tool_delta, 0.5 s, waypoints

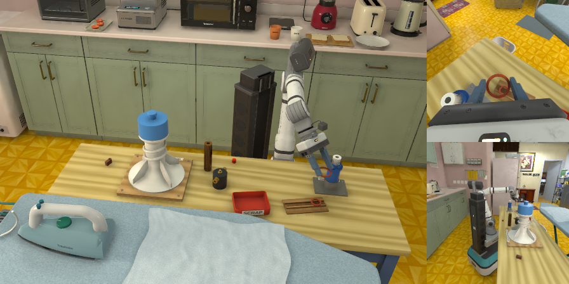R 409 872 1114, 43 72 -54, -78 -1 -63, 53. Base. Camera 1028, 1 57 82, 100 -2 0

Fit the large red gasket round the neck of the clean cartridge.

R500405474547500452498 B500500500
